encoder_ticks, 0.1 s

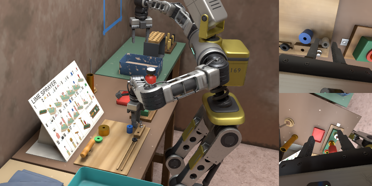R joints 109 78 -84 119 -74 109 121, 334 -335 292, 0 0 -100, -97 -23 0, 64. L joints 80 29 -103 110 75 -76 -120, 363 74 38, 0 0 -100, -42 -91 0, 35. Torso joints 396. Base. Camera 444 1630 1021, -5 -88 -47, -100 4 4
3290,2933,1094,3401,1209,3294,3421,64,2960,2376,872,3303,2904,1180,678,35,396,0,0,2048

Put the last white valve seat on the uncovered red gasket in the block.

3290,2933,1094,3400,1209,3294,3421,64,2960,2376,872,3302,2905,1179,677,13,396,0,0,2048
